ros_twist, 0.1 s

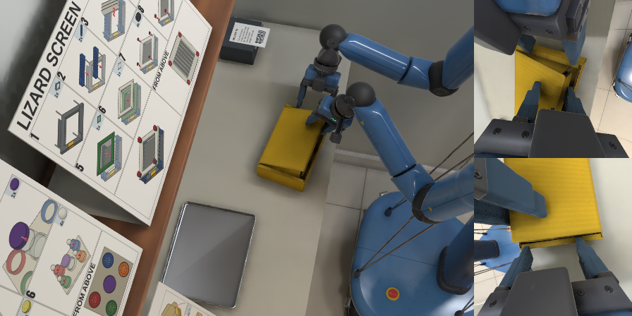R 486 -125 952, 7 50 -86, 99 -10 1, 76. L 463 -56 978, 43 -6 -90, -89 12 -43, 42. Base. Camera 395 861 2506, 15 -44 -89, -96 -27 -3

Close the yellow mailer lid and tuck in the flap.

right_twist: {linear: {x: 0.000, y: 0.000, z: 0.000}, angular: {x: 0.00, y: 0.00, z: 0.00}}
right_gripper: {position: 0.076}
left_twist: {linear: {x: 0.000, y: 0.000, z: 0.000}, angular: {x: 0.00, y: 0.00, z: 0.00}}
left_gripper: {position: 0.040}
cmd_vel: {linear: {x: 0.000, y: 0.000}, angular: {z: 0.00}}
